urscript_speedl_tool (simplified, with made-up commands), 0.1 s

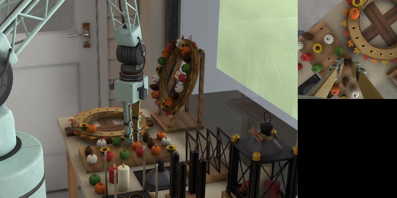R -61 803 1749, 0 100 -1, 48 0 88, 29. Base. Camera 858, 0 35 94, 100 -1 0

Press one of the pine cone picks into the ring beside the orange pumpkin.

speedl(in_tool([0.000, 0.000, 0.000, 0.00, 0.00, 0.00]), a=5)
rq_move(255)
set_base([0.000, 0.000, 0.00])
